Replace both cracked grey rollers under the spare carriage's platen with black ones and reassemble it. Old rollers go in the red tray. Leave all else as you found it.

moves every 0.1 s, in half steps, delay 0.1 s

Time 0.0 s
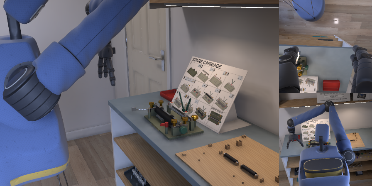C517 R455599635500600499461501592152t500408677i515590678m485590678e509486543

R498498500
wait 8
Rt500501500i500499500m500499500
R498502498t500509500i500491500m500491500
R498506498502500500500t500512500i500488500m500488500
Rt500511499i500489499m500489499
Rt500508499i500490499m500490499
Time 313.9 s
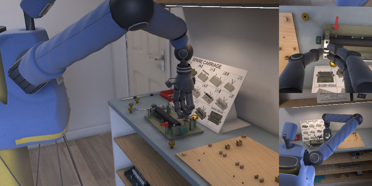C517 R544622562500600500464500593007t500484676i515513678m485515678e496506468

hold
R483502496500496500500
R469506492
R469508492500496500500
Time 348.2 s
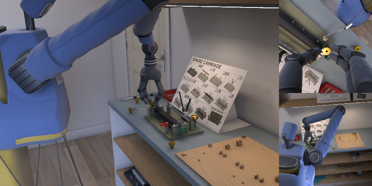C517 R510624617500600500411500545025t500476677i515523678m485523678e512496515

R499498504500402500500
R497496505500400498500e491484505
R497498505500400498500
R496498503500402498500e491484507
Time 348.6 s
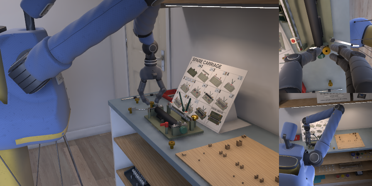C517 R511625617500600500403500475025t500476677i515523678m485523678e510493517

R497496505500400500500
R497496505500398500500e491484505
R496498503500396498500
R494498503500396498500e491482505
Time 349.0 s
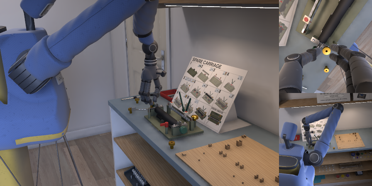C517 R510625618500600500452500412025t500476677i515523678m485523678e507488520

R494496503500398500500
R496498501500398500500e491484505
R496498501500398500500
R494496501502398498500e487482506
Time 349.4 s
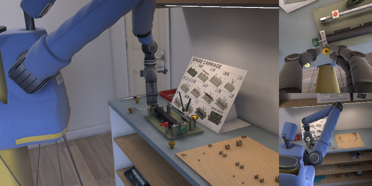C517 R510624618500600500524500403025t500476677i515523678m485523678e505484522

R494498501502398500500
R496498501500398500500e489484506
R496500501500400500500
R496500501500400498500t500503500i500497500m500497500
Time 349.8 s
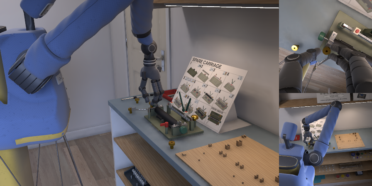C517 R509625617500600500583500444025t500476677i515523678m485523678e502480524

R496502499500400498500t500505500i500496500m500495500e491486507
R498502498500400500500t500505500i500496500m500495500
R498500498500420500500t500504500i500496500m500496500
R498498500500458500500t500503499i500498499m500498499e494494503
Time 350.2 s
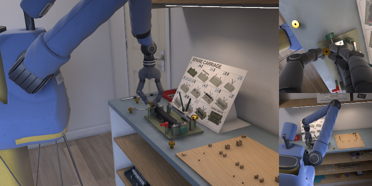C517 R509625617500600500600500503017t500480677i515520678m485519678e501478525

Rt500507497i500495498m500495498
Rt500509496i500494498m500493497
R498498502500500500500t500507497i500495498m500495498
Rm500494498
Rt500507498
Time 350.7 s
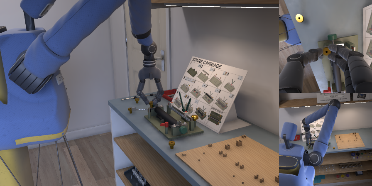C517 R509625617500600500599500514014t500481676i515518677m485518678e500476526

R498496502500518500500i500496499
R498496502500556500500
R499498504500586500500t500508497e515518490
R499498504500598500500i500495499
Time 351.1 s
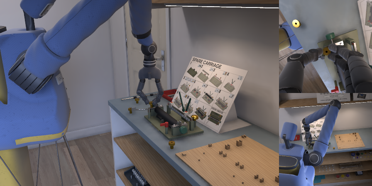C517 R509625617500600500599500488014t500481676i515518677m485518678e501478525

R499498504500598500500t500509497m500493498
R498498502500600500500t500510496i500494498m500492497e515522490
R501498504500602500500t500511496i500493498m500491497
R500498502498602500500
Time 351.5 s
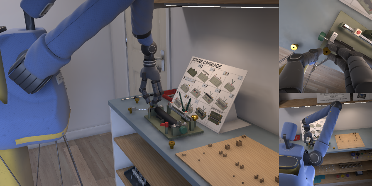C517 R510625618500600500560500420013t500482676i515517678m485518678e504482523

R500498502498604500500e515522490
R500498502500602500500
R500498502500604500500e510520488
R500498500500602500500
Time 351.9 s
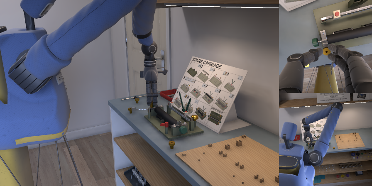C517 R510625618500600500499500400013t500482676i515517678m485518678e506486521

R500498500500602500500t500509496i500495498m500493497e513520490
R500498500500604502500
R500498500500602502500e511520490
R500498500498602500500t500510496m500492497
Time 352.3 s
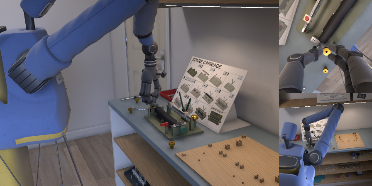C517 R511626617500600501425500434013t500482676i515517677m485518678e509491518

R498496498498600500500i500494498
R498498498500600500500m500491497e510522488
R498498498500598500500
R496496499500598500500
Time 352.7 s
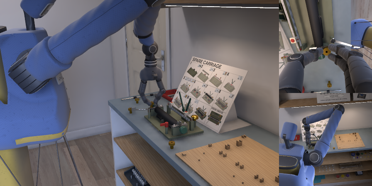C517 R511626617500600500400500490013t500482676i515517677m485518678e510493517

R496498501500600502500e510520488
R496498501500598502500
R496496499500598500500
R496498501500600500500e509520491
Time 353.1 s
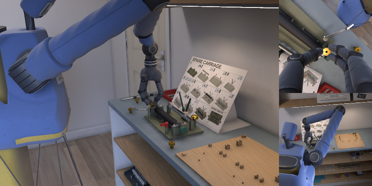C517 R511626616500600500418500557013t500482676i515517677m485518678e512497515

R496498501500600500500
R496496501500598502500e505516493
R496498501500600502500
R496496503500600502500
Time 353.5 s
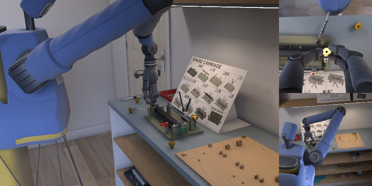C517 R510626616500600500485500599013t500482676i515517678m485518678e514501514

R496496503500600500500e509520493
R496498503498598500500t500509497m500493498
R496498503500598500500t500504499i500498499m500497499e506514497
R496498503500598500500t500499500i500501500m500501500
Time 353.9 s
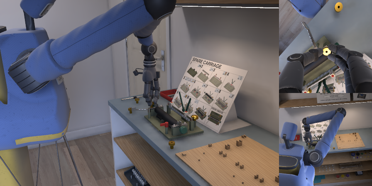C517 R509626616500600500545500589013t500482676i515517678m485518678e515504514

R496496503500584500500t500498500i500502500m500502500
R498498502500548500500t500497500i500503500m500503500
R498498502500516500500t500497500i500503500m500503500
Ri500503500
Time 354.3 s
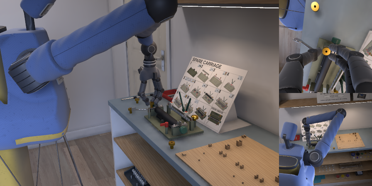C517 R509626617500600500582500558020t500478676i515520678m485521678e517507513

hold
R498496500500484500500t500499500e496494499
R498496500500448500500t500499500i500501500m500501500
R500494500500416500500t500499500e493486495
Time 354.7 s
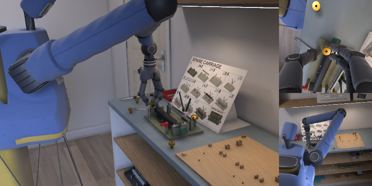C517 R509625616500600500577500564023t500477676i515522678m485522678e516506513

R500494500500404500500t500499500
R500494500500400498500t500499500e492486497
R500494500500400498500
R500494502500400498500e492484501
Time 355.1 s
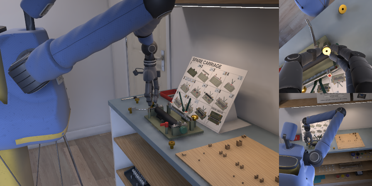C517 R510625616500600500518500598024t500476677i515523678m485523678e515503513

R500496502500400500500
R498498502500402500500e494488501
R501498504500402500500
R501498504500402498500e493484505
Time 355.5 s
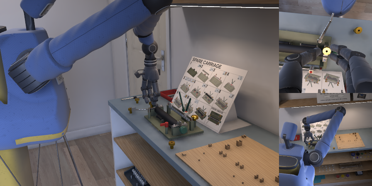C517 R510624616500600500449500586025t500476677i515523678m485523678e513499514

R499498504500402498500
R497498505500402498500e493484505
R499498504500402500500
R498496502500402500500e492486503
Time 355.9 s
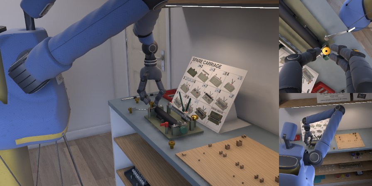C517 R511625617500600500403500524025t500476677i515523678m485523678e511495516

R498496502500400498500
R497496505500402498500e491484505
R497498505500402500500
R497498505500400500500e491484505
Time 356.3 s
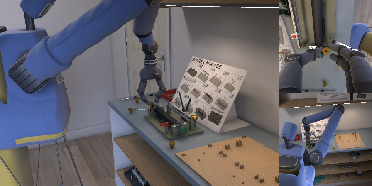C517 R511624617500600500411500454025t500476677i515523678m485523678e509492518

R497498505500398498500
R494498503500396498500e491482507
R494498503500398500500
R496496503502398500500e490484503
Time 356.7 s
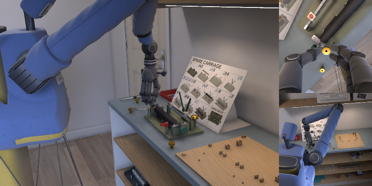C517 R510624618500600500465500406025t500476677i515523678m485523678e507487520

R496498501500396500500
R494498501500396498500
R494498503500396498500e489484506
R496496501500398500500
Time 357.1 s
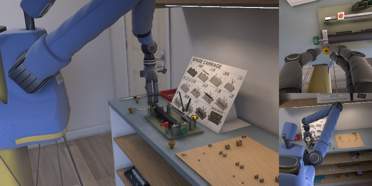C517 R510625618500600500529500404025t500476677i515523678m485523678e506485522

R496496501500398500500e486482504
R496498501500398500500
R496500501500400500500t500502500i500499500m500498500e491484505
R496502499500400500500t500505500i500496500m500495500
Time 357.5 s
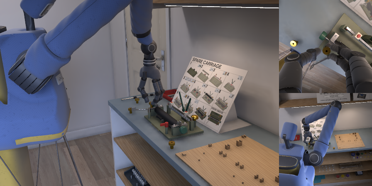C517 R509625617500600500590500457024t500476677i515523678m485523678e502479524

R496502499500402500500e491486505
R498502498500414498500t500504500i500496500m500495500
R498500500500448500500i500499500m500499500
R498498502500482500500t500505498i500496499m500496499
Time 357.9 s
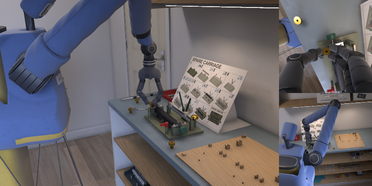C517 R509625617500600500599500511016t500480677i515519678m485518678e500477526

Rt500509496i500493497m500493497
Rt500510496i500492497m500492497
R496498503500512500500i500493498
R496498503500548500500e507510493
